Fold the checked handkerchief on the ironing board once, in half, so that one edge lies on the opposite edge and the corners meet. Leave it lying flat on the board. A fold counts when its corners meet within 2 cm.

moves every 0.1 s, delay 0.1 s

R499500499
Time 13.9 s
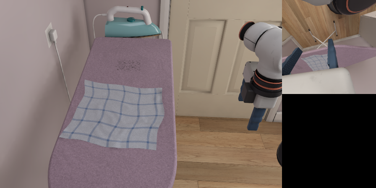C540 R567628368500600500494500400096e612605403

R499497499
R499491499e499493501
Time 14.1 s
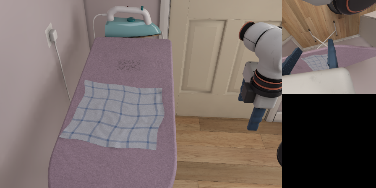C540 R567628368500600500494500400096e612605403

R500484498e498486502
R500478498e501478500
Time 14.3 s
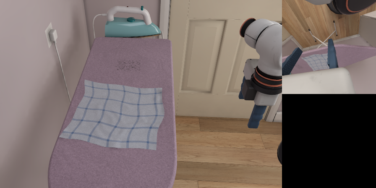C540 R567625368500600500494500400096e613603403

R499474498e504474495
R499476498e501477498
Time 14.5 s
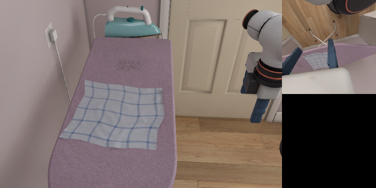C540 R567620368500600500494500400096e613598402

R499479499e498481502
R499480499e498482502
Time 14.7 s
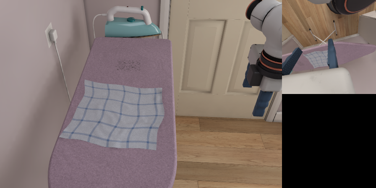C540 R567615368500600500494500400096e614592401

R499480499e499482502
R499480499e498482502
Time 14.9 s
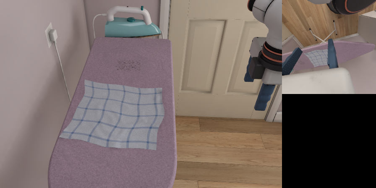C540 R567611368500600500494500400096e614588402

R499481499e497483503
R499485498e494488506
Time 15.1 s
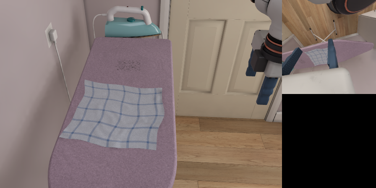C540 R567606368500600500494500400096e614583402

R499492498e493495507
hold
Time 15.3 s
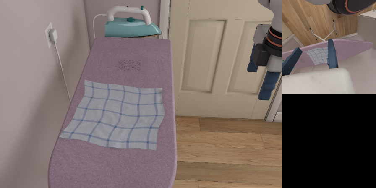C540 R567603368500600500494500400096e612580403

hold
hold
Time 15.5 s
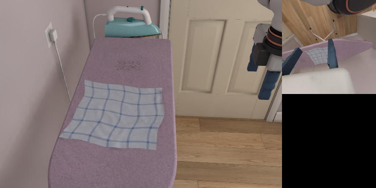C540 R567603368500600500494500400096e612580403

hold
R499499499
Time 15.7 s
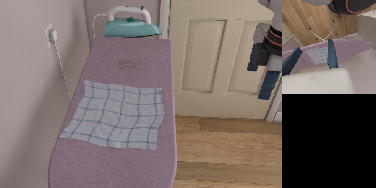C540 R567603368500600500494500400096e612580403

hold
R496498500500502501500
R493496500499506502500
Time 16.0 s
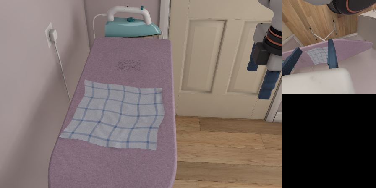C540 R567603368500600500494500400096e612580403

R489494501497510503500
R484492503496513504500
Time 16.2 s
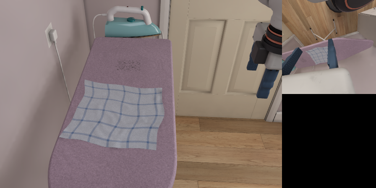C540 R565602369498600499490499400096e613579403

R480491506496517506500
R477489508495521507500
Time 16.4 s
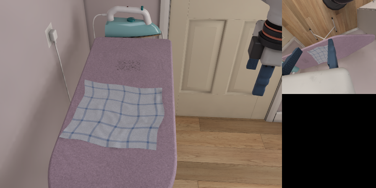C540 R562601370495600496481495402096e612579403

R474486511493524508500
R471484515492528508500
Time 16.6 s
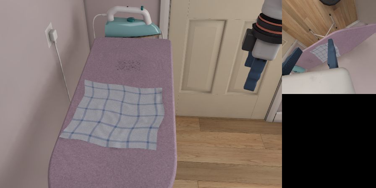C540 R557599372489599493466490407096e611579403

R468482520491531509500
R464480525490535510500
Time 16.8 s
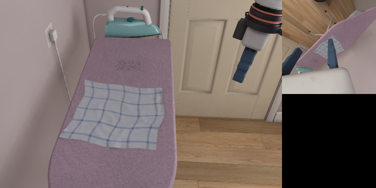C540 R551595375482598490448482417096e611578403

R461480531488539511500
R456481537485542512500
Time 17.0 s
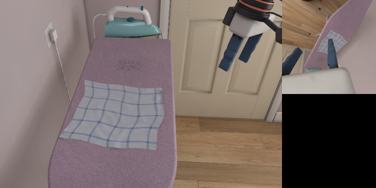C540 R544591381472595488430472435096e610577403

R450485542481544513500
R441495544476544514500
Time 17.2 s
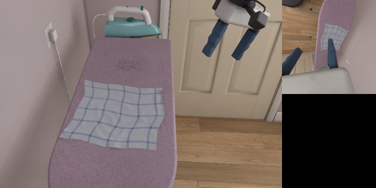C540 R532586391458590488415456472096e606576403

R432510540471542515500
R427527532468537514500
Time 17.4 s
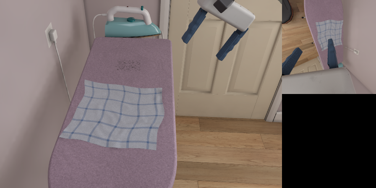C540 R522585399448585488415448501096e604577404

R427541524465532513500
R433553518463530512500
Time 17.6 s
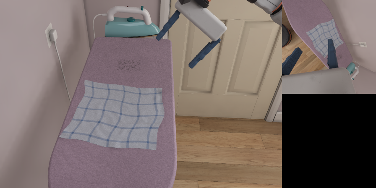C540 R506591406436575485426444538096e598583408

R441562515461530511500
R451569516459532511500
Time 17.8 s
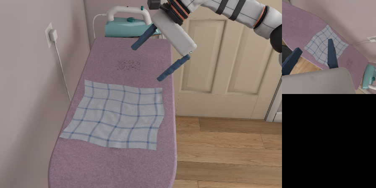C540 R491603411426565481443454568096e593592411

R463575520458534510500e493564502
R475574523458536511500
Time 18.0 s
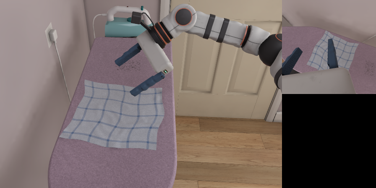C540 R481618415417553482465475590096e589605412

R486566526460538514500
R493549524462537519500
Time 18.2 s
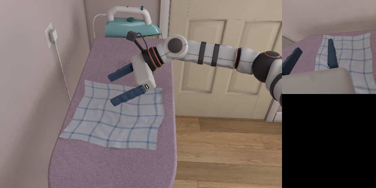C540 R475634420410542491492505600096e589617411

R497524520464535527500
R498494514466532535500e499546478
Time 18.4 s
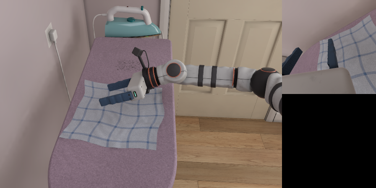C540 R473646426405529507517534592096e590629408

R500464507469528543500
R505434498471522552500
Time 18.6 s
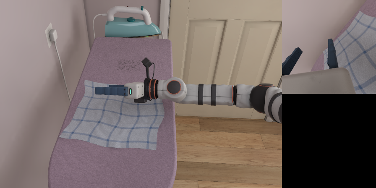C540 R473646430404510527527562574096e590639404

R517413493473518559500
R534404494474515564500
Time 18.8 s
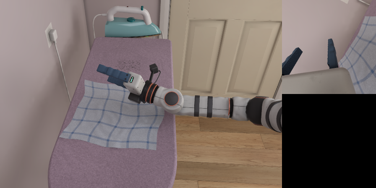C540 R473633431412483544511584554096e587646399

R551409502474513565500
R564426519471514563500
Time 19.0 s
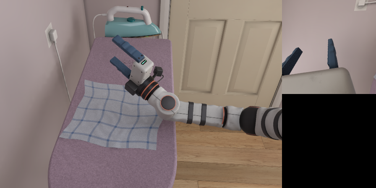C540 R480613430432457560475590536096e581651394

R566459541465517554500
R552497557460518537500
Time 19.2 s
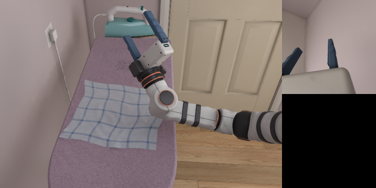C540 R493597434462447576438576522096e575651391

R532527559460515518500
R519544552461512506500
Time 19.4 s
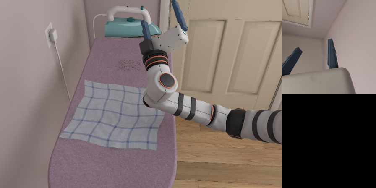C540 R505595447485465592420559509096e569648392

R513551543462509500500
R511553533463506497500
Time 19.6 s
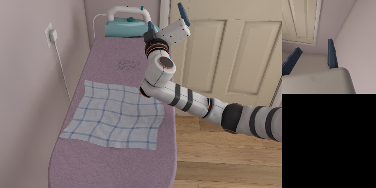C540 R509608462495500600417556496096e565643394

R510552523464504497500
R509549513465502497500
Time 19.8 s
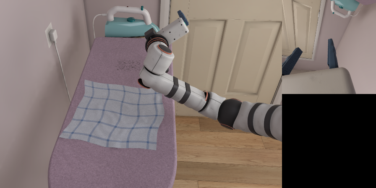C540 R511617467498520598418556487096e565642395

R508545504466500497500
R507541497468499498500
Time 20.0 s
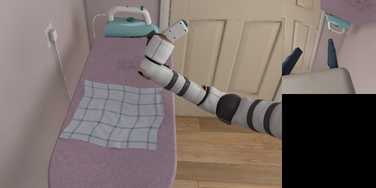C540 R513628471501545589419553474096e563638396

R505536491470498499500
R504531487473497499500
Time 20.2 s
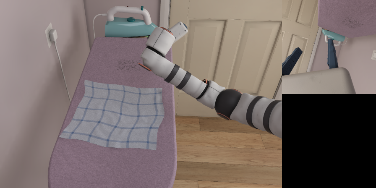C540 R514638471501565576420546461096e563635398

R503525484475497500500
R502520483477496501500
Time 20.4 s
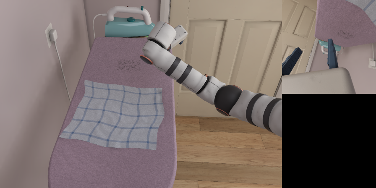C540 R515645469500580561421537451096e562633399

R502515482479496501500
R502512482481496501500
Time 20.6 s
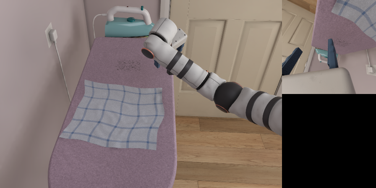C540 R515650465497589545423527443096e562631400

R501508483484496502500
R500506484486496502500
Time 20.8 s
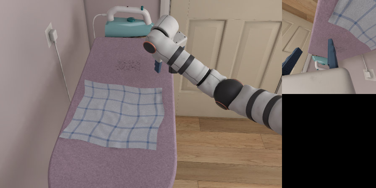C540 R515653462496595532424517437096e562629401

R500504486488496502500
R501502489491497502500
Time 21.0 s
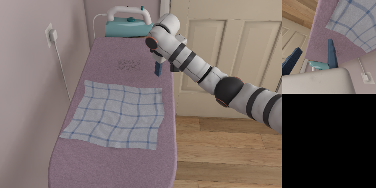C540 R515655459493598521426509433096e562627401

R501501491494498501500
R501500494496499500500
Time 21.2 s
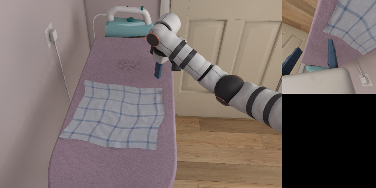C540 R515655456491599513428503431096e562626402

R500499496498499500500
hold
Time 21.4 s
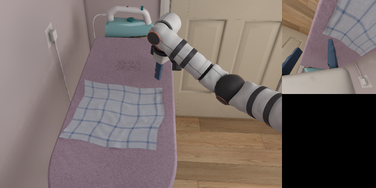C540 R515656455491599510428501430096e562626402

hold
hold
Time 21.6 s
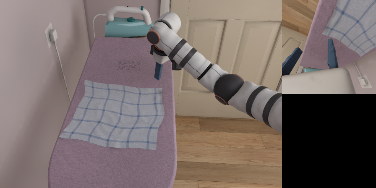C540 R515655455491599509429500430096e562626402

hold
hold
R502499497
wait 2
